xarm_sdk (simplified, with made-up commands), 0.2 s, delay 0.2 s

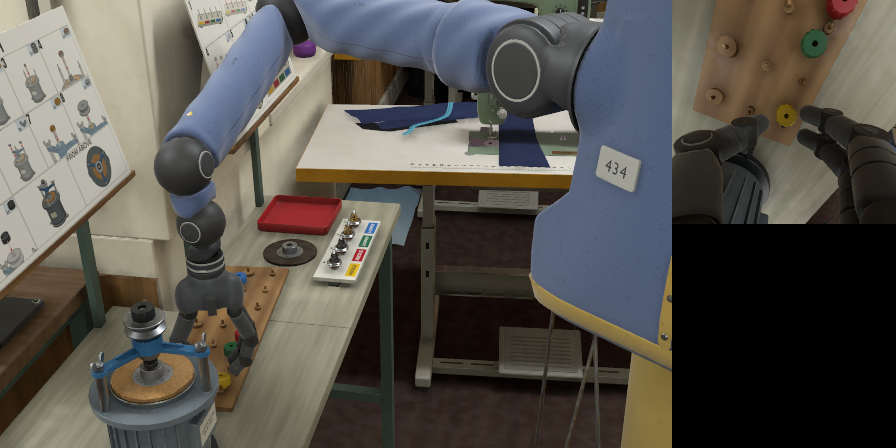R 445 -596 63, -1 -1 -100, -89 46 0, 33, tips 0 -29 176, 15 27 178, -15 27 178. Base. Camera 1063 538 936, -55 -71 -44, -78 63 -4
arm.set_servo_cartesian([445.4, -596.4, 63.5, 179.8, -0.6, -117.5])
arm.set_gripper_position(186)
arm.move_thumb(0.0, -28.6, 176.4)
arm.move_index(15.2, 27.1, 178.0)
arm.move_middle(-15.2, 27.1, 177.8)
base.move(0.0, 0.0, 0.0)

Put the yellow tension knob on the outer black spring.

arm.set_servo_cartesian([444.7, -595.8, 49.4, 179.8, -0.6, -117.6])
arm.move_thumb(0.0, -28.7, 176.4)
arm.move_index(15.2, 26.7, 178.0)
arm.move_middle(-15.2, 27.2, 177.7)
